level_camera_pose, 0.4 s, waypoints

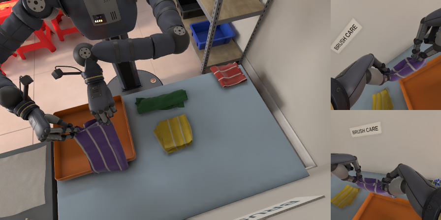R -333 605 231, 76 65 2, 27 -29 -92, 0, tips 15 39 126, 25 49 125, 7 51 127, -10 43 56, -22 42 51. L -225 600 266, 10 96 -27, -27 29 92, 0, tips 15 -38 126, 26 -49 125, 6 -51 126, -10 -43 56, -22 -42 51. Base. Camera 847, -3 89 45, 100 3 0
R417651308576565502527471408000t500500500i500500500m500500500r500500500l500500500 L444650316510596473473529592000t500500500i500500500m500500500r500500500l500500500 B500500500

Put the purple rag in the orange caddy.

R412659323573568509529482406000t502520493i496491496m499491494 L439657332507598484472518594000t502479492i496509497m500508496
